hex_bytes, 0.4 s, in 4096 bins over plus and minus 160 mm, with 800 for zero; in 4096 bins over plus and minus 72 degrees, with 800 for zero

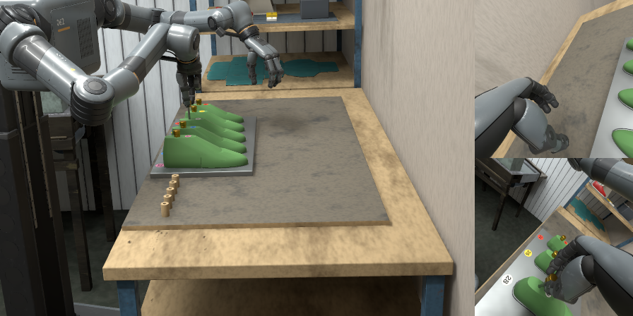R -164 482 1935, 1 100 1, 3 -1 100, 9, tips 16 32 123, 24 58 125, 6 58 124, -14 43 56. L 58 464 2058, 0 100 -1, -79 0 62, 50, tips 17 -13 124, 27 -79 125, 6 -80 125, -13 -40 67. Base. Camera 634, -1 32 95, 100 4 0

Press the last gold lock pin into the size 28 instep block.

80C7FF8DC800800800FFF8288FE7807F377A7C18007847B68008008008008008008008008007B0800800800800800800800800800800800800800800800
